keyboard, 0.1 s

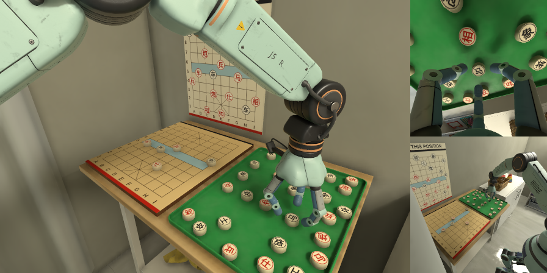R 180 371 392, -1 100 1, 100 1 -6, 49, tips 0 -32 146, 28 16 146, -29 16 147. Base. Camera 413, -2 43 90, 100 4 0

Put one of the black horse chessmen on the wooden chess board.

> f5 x7 thumb 0 1 0 index -1 -1 0 middle 1 -1 0
